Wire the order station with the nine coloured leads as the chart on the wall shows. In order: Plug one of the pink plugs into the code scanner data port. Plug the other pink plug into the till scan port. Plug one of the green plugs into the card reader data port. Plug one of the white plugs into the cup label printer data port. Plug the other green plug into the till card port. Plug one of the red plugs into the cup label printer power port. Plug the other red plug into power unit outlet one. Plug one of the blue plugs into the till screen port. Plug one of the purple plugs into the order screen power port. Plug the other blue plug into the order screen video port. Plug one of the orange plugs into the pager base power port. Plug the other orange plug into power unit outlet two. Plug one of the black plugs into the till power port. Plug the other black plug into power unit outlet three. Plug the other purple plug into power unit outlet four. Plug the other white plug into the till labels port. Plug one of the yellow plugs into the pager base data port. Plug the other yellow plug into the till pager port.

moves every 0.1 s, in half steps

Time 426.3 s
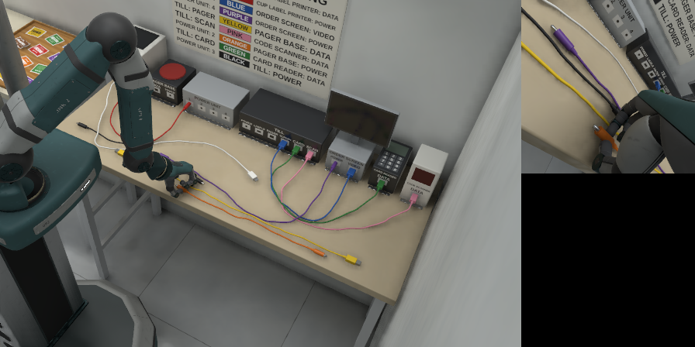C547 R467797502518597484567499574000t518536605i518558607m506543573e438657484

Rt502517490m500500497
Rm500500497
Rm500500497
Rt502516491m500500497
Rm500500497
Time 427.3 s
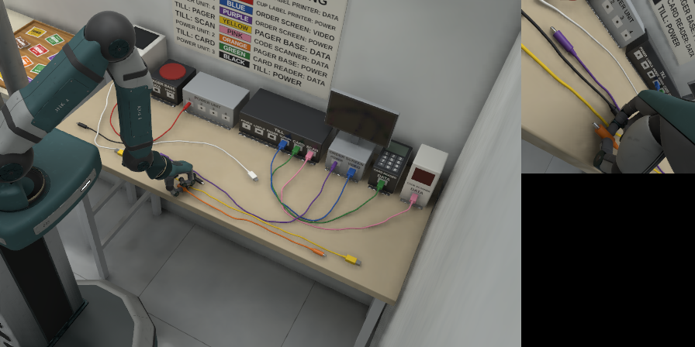C547 R467795502518597484567500574000t518538605i518558607m506543564e437655484

R499474498t501509495i503488494m500501498
R500472500t501506497i502491496
R500482500m500501499
hold
hold
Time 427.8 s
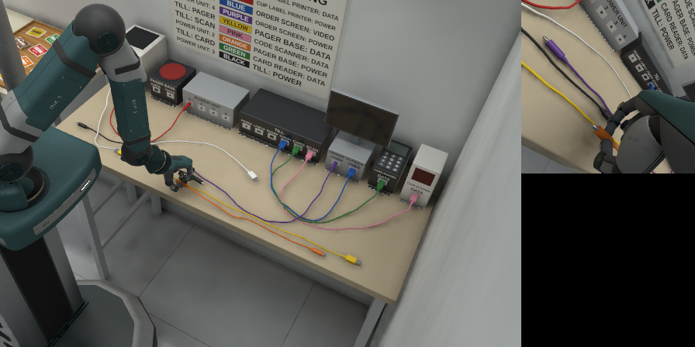C547 R467790501518597484567500574000t518537605i520558608m506545562e433651481

hold
hold
R503496520500496500500
R506492540500492500500
R507488559500488500500
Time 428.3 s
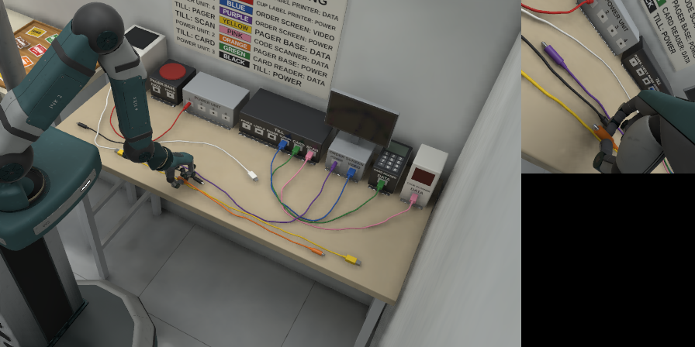C547 R468790504518597484566500575000t518537605i520558608m506545562e432650483

R508486574501486502500
R507476589502488506500
R504464599504494511500t501509496i501490494m500500501
R493450587507508521500t501511494i501488493
R485438569510522528500t501513493i501487492
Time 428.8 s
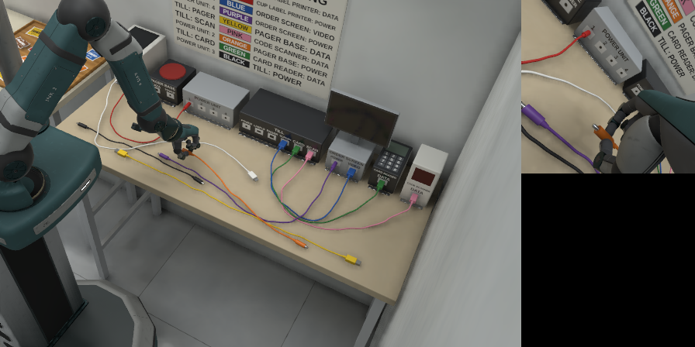C547 R469783526513598487559502580000t518537605i520558608m506545562e424647488

R479436548509532531500t502514492i502485490
R476442534507534531500t502516491i503483489
R473450531505536532500t503517489i502482487
R469458532503536531500
R464464536502536529500
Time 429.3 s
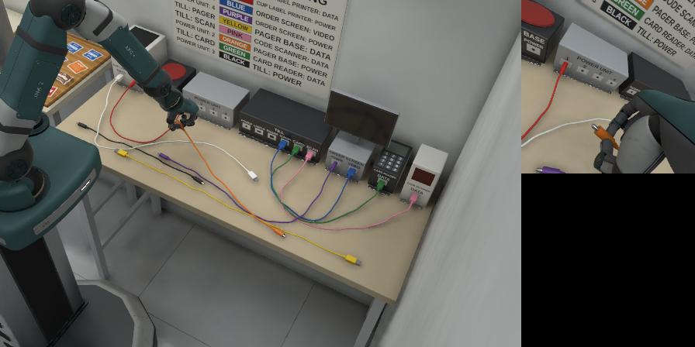C547 R461767538479598496580520557000t517537605i518557608m506545563e414639484

R457472541500538530500i504482488
R453480547498538530500
R451488552495538527500
R449496553492538526500
R446506551492540524500
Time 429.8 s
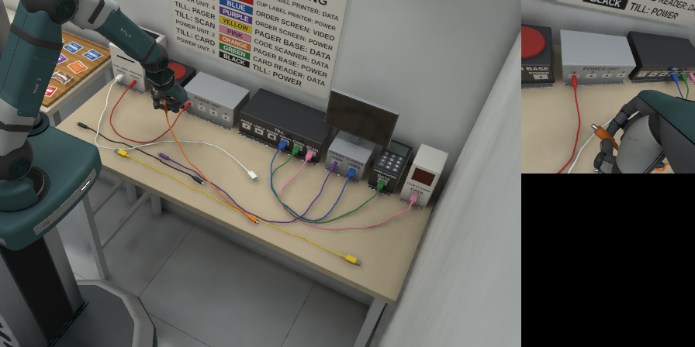C547 R448762551454589505587543526000t518537605i519557608m506545563e410640489

R450516550489540523500
R453522547488542519500
R459532540487542517500
R465544534486542514500
R471554532483542512500
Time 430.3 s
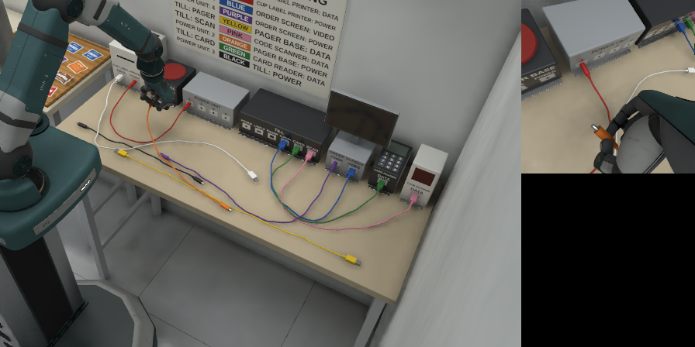C547 R437768562444581515581558491000t518537605i519557608m506545563e410648501

R478560533483542511500
R488564545484540508500
R499562556487536505500
R514548563492522503500
R527532563496510501500
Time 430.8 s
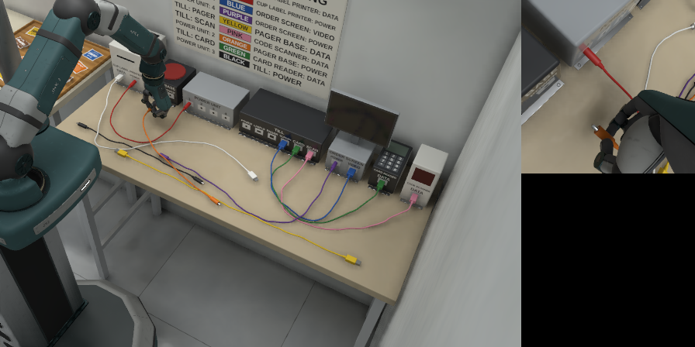C547 R434785577445580523566559454000t518538605i519557608m506545563e413666516

R527520552
R522514539
R513506523
Rt502517489i504482487
R500498500502500499500t501516491i503483489
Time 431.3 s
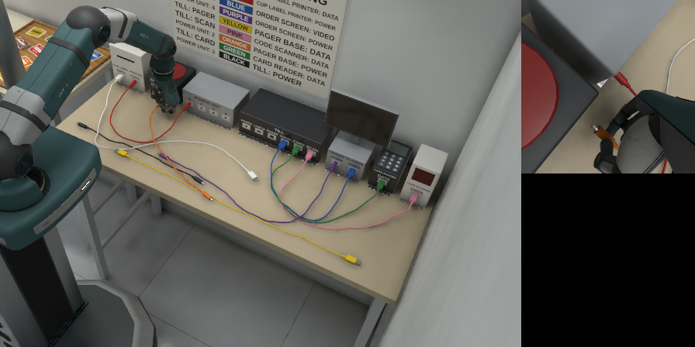C547 R439788586445580523565559453000t518538605i519557608m506545563e415676520

Rt501512494i503486492m500500499
Rt501507496i502490494m500500498
Rt501506497i501491495m500500499
hold
R500500500m500500501
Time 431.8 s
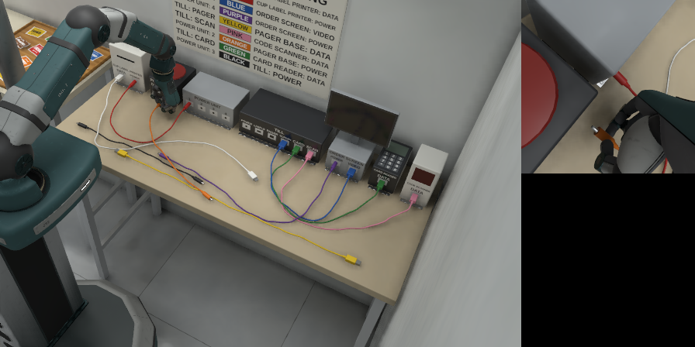C547 R439788586445580524566559453000t517537605i518557608m506545562e415675520

R505502507502502499500
R509504512504504499500
R510504516504504499500
R510504516504504499500
R509502514504502499500
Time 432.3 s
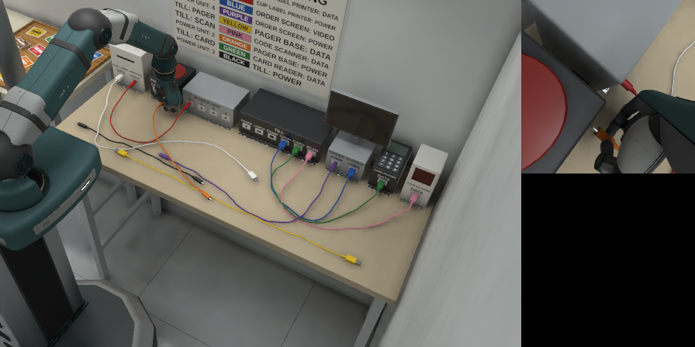C547 R441789589447580527565559453000t516537605i518557608m506545562e416678521

R507500514
R507496512
R503494509
R501498504
R499502503
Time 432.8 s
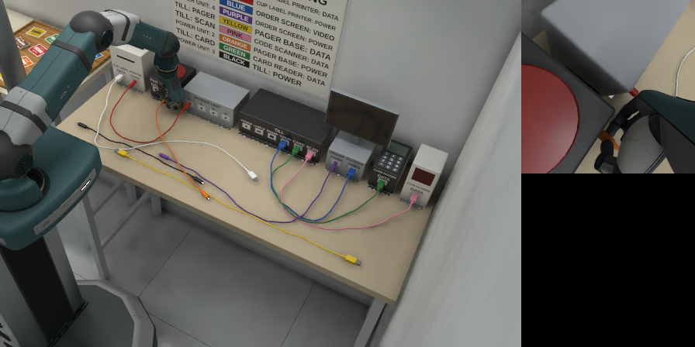C547 R443789592447580528565559453000t516537605i518557608m506545562e416680522

R499504503
R500506500
R502504499
R504500499
R504496499
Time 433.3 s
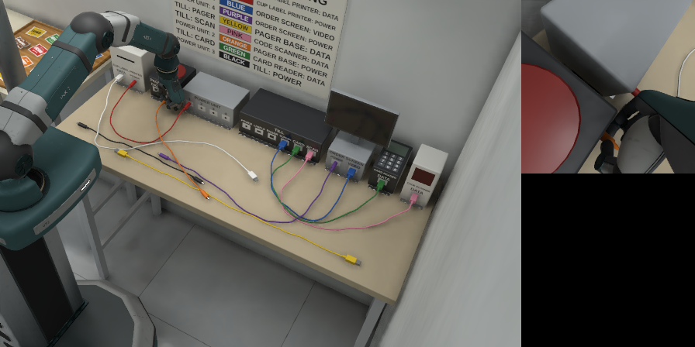C547 R443790592447580528565560453000t516537605i518557608m506545562e416680522

R502494499
R500494500
R498494501
R499498503
R499502503t501510495i502489493
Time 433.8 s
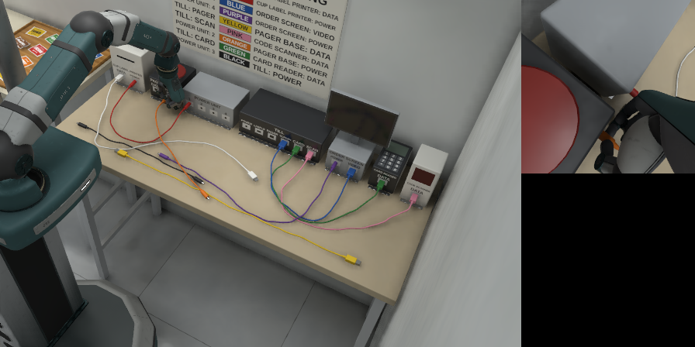C547 R443789592447580528565560453000t516537605i518557608m506545562e416680522

R501502504t501512494i503487492
R502500506t501513493i503486491
Rt502515492i503484489
Rt503516490i504482487
R501500502500500500500t503517490
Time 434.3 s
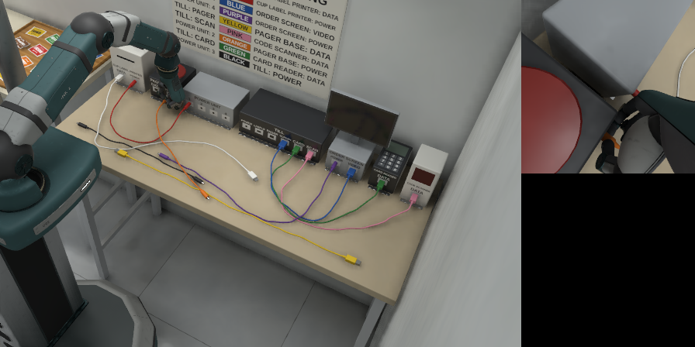C547 R443789592447580528565560453000t516538605i519557608m506545562e417681522

hold
hold
R501496502
R501494502
R501494504
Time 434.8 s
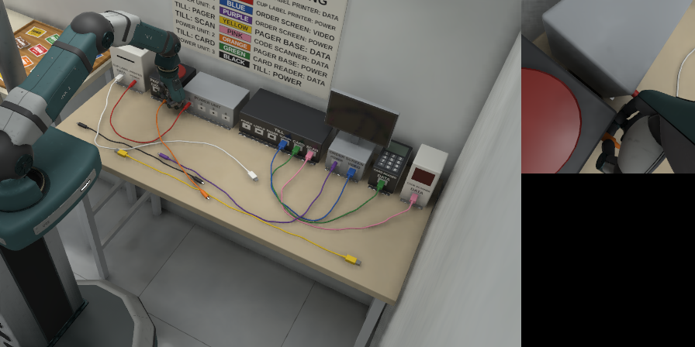C547 R443789592447580528565559453000t515538605i519557608m506545562e417681522

R503496508
R503498509
R503498509
hold
hold
R501500508
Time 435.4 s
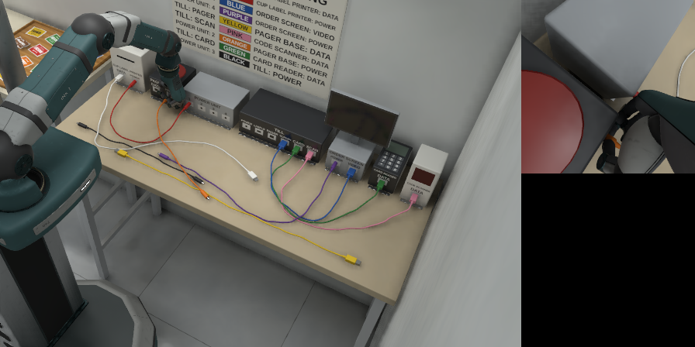C547 R444789593447580528565559453000t515538605i519558608m506545562e417681522

R501502508
R503500508
R505496507
R505494507
R503492508
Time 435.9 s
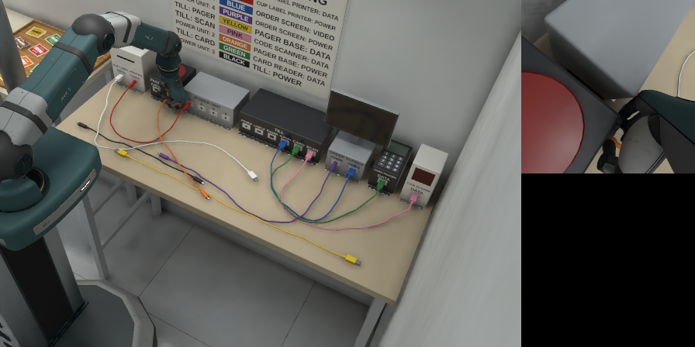C547 R444789593447580528565559453000t514538605i519557608m506545562e417682522

R501492508
R499492509
R498494511
R498498511
R498500511
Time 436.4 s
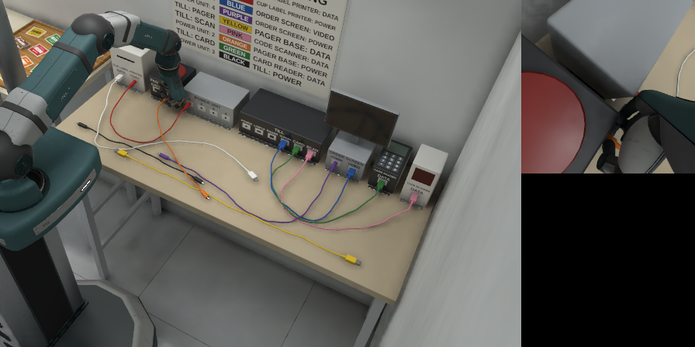C547 R443789593447580528565559452000t514538605i518558608m506545562e417682522

R500502511
R503502509
hold
R503498509
R503494508
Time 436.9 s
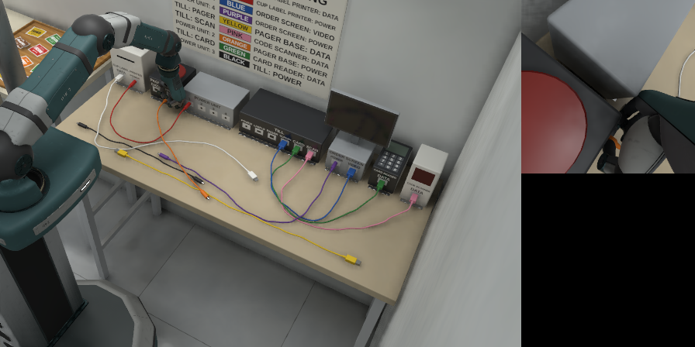C547 R444789593447580528565559452000t514538605i519558608m506545562e417682523

hold
Rt506516490i504481487
hold
hold
R502502510
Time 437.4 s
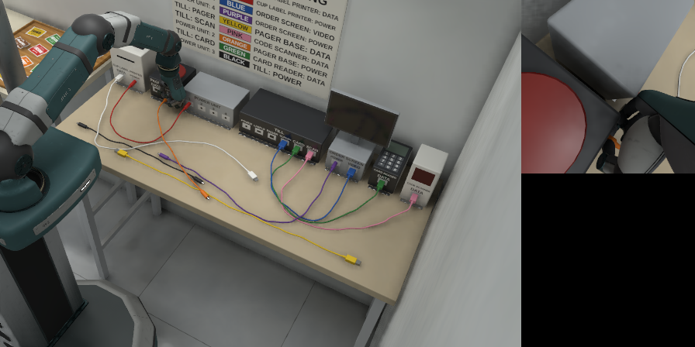C547 R444789593447580528565559453000t515538605i518558608m506545562e417682523

R501506508
R502502506
R506498504
R506496504
R503494508
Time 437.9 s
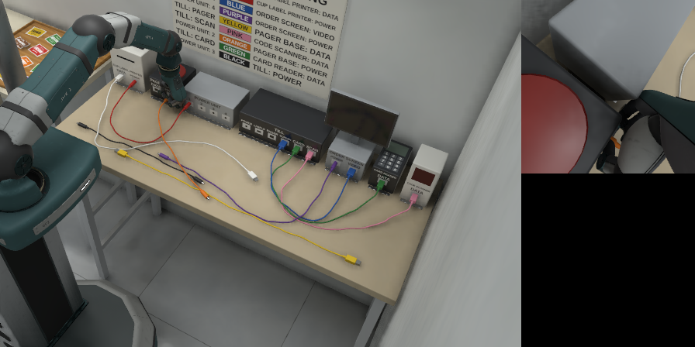C547 R444789594447580528565559453000t515538605i519557608m506545562e417682523

R501492508
R499494509
R497496510
R495498510500498500500
R495500510
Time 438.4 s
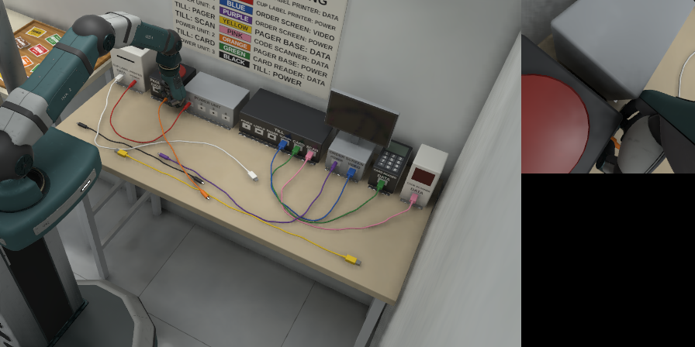C547 R444789594447580528565559453000t515538605i518558608m506545562e417683523

R497504510
R501506508
R503504508
R503502508
R501498508
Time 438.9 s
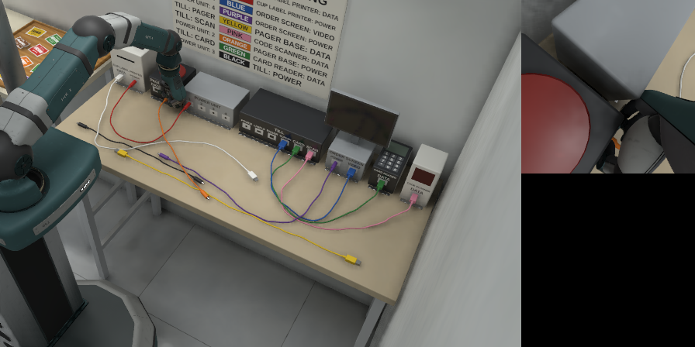C547 R444789594447580528565559453000t515538605i518557608m506545562e417683523

hold
hold
R501500502500500500500
hold
hold
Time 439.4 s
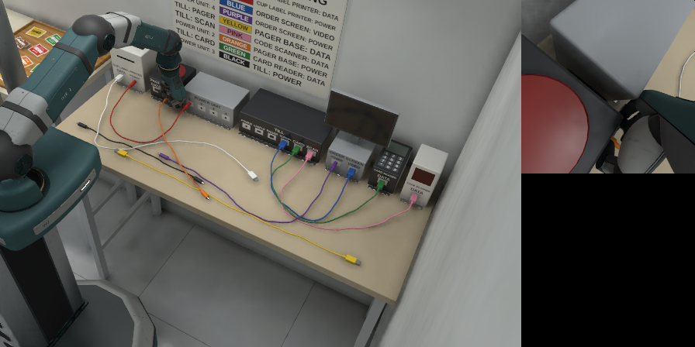C547 R444789594447580528565559453000t515538605i519557608m506545562e417683523

hold
R500500500500500500500
hold
hold
hold
R500500500
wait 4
Rt502510495i502489494
Rt500501500i500499500
Rt500498500i500502500
Rt500496501i500504500
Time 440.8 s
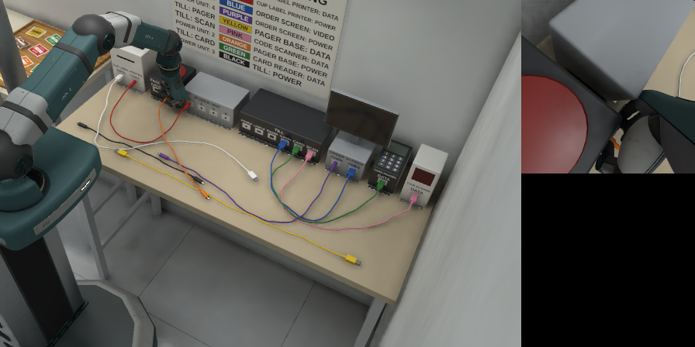C547 R444789594447580528565559453001t515536605i518559608m506545562e417682523

Rt500492500i499508499m500499502
Rt502492500i499508499m500498507
Rt502494502i499505500m500498507
Rt502498501i500501500m500499507
Rm500500506
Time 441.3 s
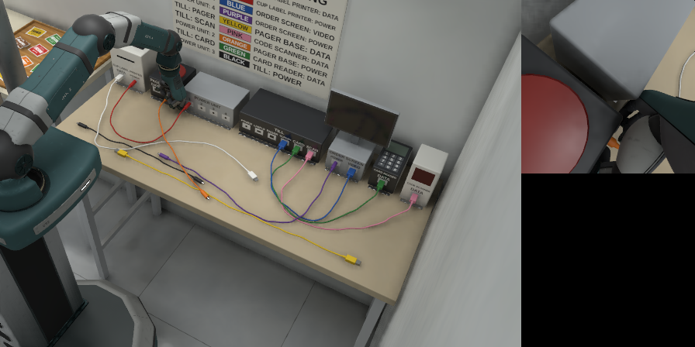C547 R444789594447580528565559453012t517528607i517567608m506543570e417682523

hold
hold
R508482499500504500500
R517460494498508501500
R518442479494516502500
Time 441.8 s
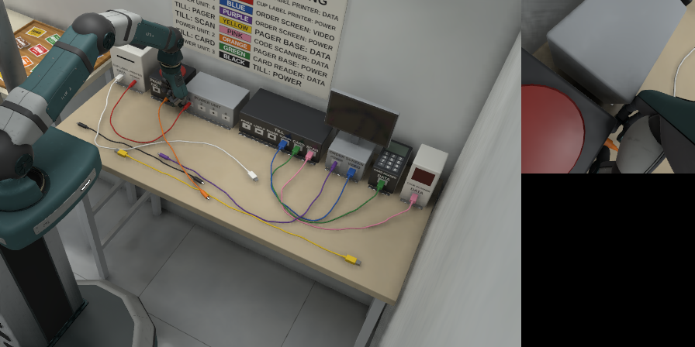C547 R446785593448580529563559450012t518528606i518566608m506543574e417680522

R514430463492522503500
R511416447488530502500
R507406431484538504500
R505400426482540504500
R506402423482540504500
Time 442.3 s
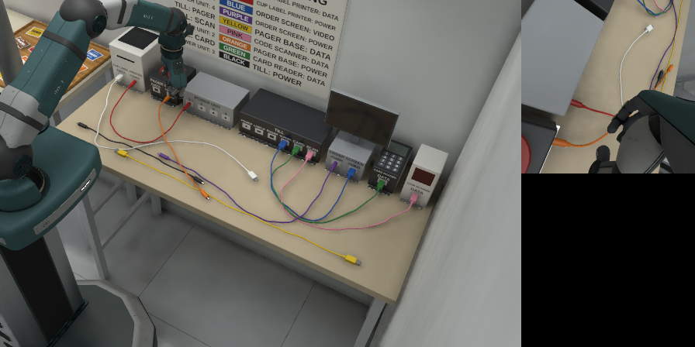C547 R449762579456582535544554428012t518528606i518566608m506543574e416662511

R513418412480546503500
R519438400478550504500
R526466389478552504500
R533492384479552501500
R534504383479554501500
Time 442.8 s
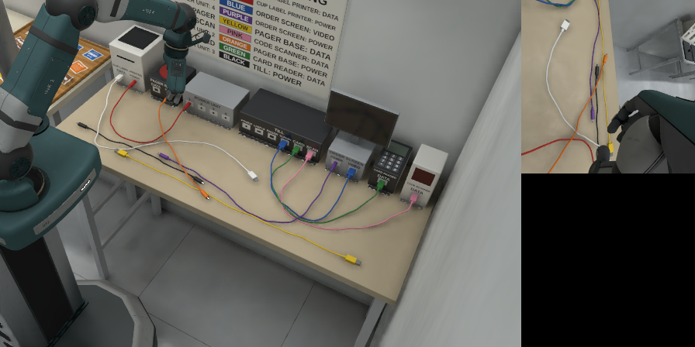C547 R456749551471588537504540408012t518528606i518566608m506543574e417648496

R533508384477556502500
R533514386477556502500
R533526392475556503500
R533556414475554503500
R531586438474550503500
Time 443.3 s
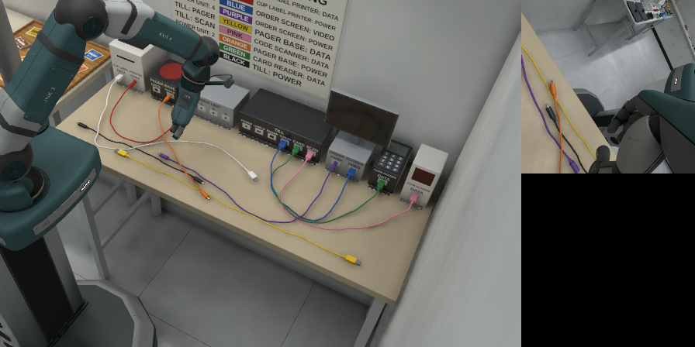C547 R466754523486594531460523411012t518528606i518566608m506543574e426648487

R529602456475544503500
R526606465477538500500
R521598471478532499500
R517584477481528500500
R513568483485520501500
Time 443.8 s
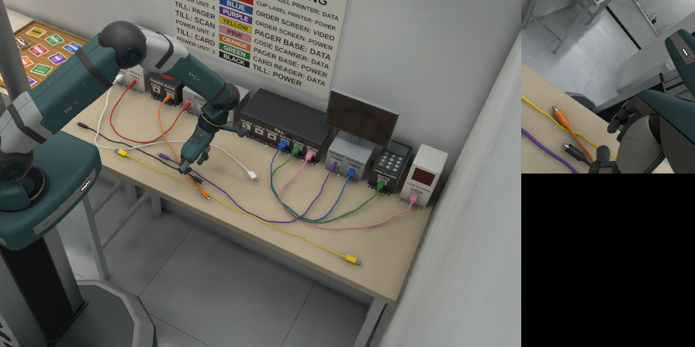C547 R473780511492599514430504429012t518528606i518566608m506543574e442668491

R509552488491514499500
R504528494
R500508500499502498500
R498500501
hold
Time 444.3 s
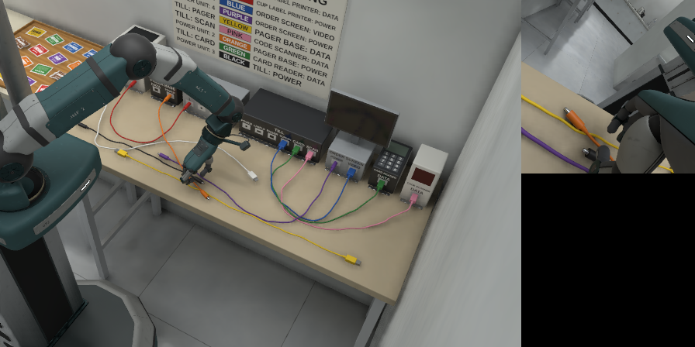C547 R475789509494599508424500435012t518528606i518566608m506543574e445674492

R501500497
R509502488500504500500
R517506477500508500500
R523512468500510500500
R520516467500510500500
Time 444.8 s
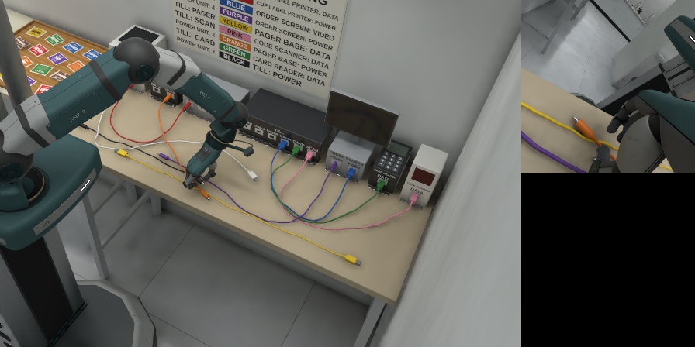C547 R478791504494599508421500439012t518528606i518566608m506543574e448675489

R513518478500506500500
R505518492
R500518500
R498516501
hold
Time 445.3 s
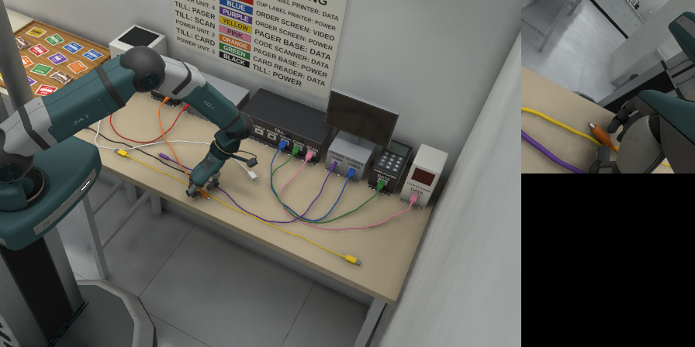C547 R480796501494599509419500441012t518528606i518566608m506543574e450679488

R500502500
hold
hold
Rt500505500i500495500
hold
Ri500495500
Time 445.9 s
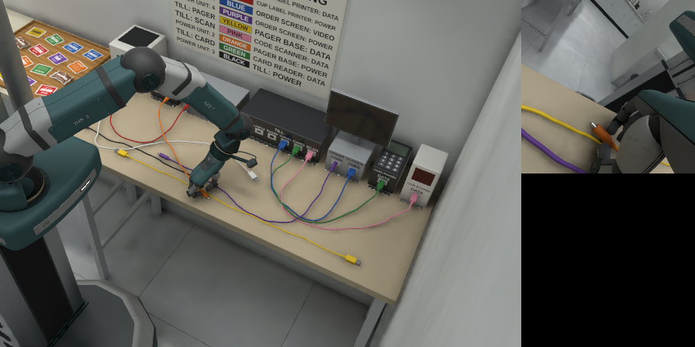C547 R480796502494599509419500441006t518532606i518562608m506543574e450679488

Ri501495500
Rt500501500i501495500
Rt500501500i501495500
Rt500502500i500495500
Rt500503500i500495500
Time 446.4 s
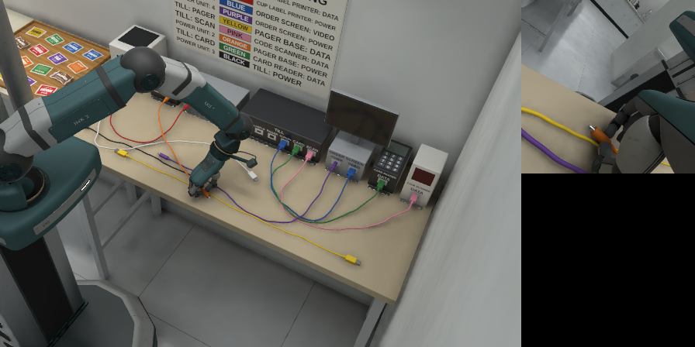C547 R480796502494599509419500441002t518534607i519557608m506543574e450679488

Rt500500499i500499499
Rt500502498i500497498m500500498
R500500500i501497498m500500497
R500492500m500500497
R497484499m500500497
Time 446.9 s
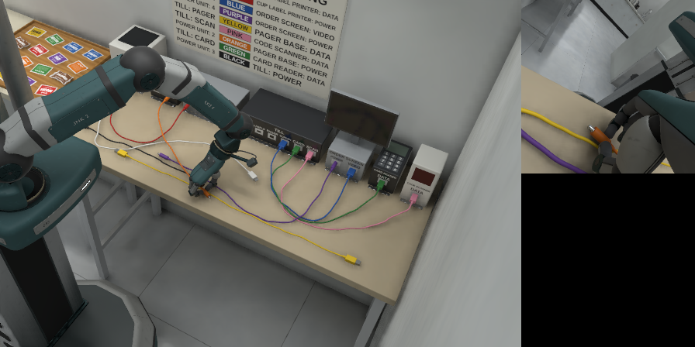C547 R480795502494599509419500441001t517534606i519556608m507543571e450678488

R488482496
R476488494
R472502493
R474516492498498501500
R485520495
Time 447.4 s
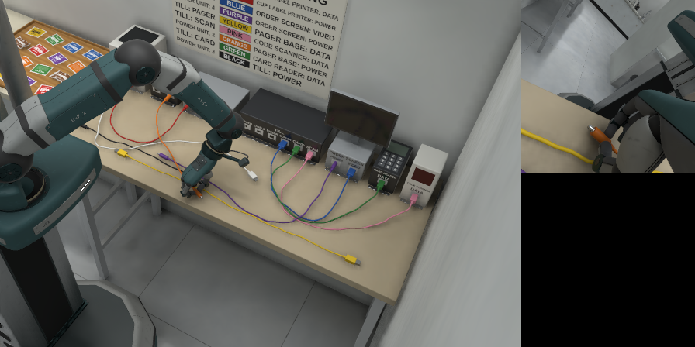C547 R474795500494599508420500440001t517534606i519556608m507543569e448675488

R495516498
R500512500500500500500
R500510500
hold
hold
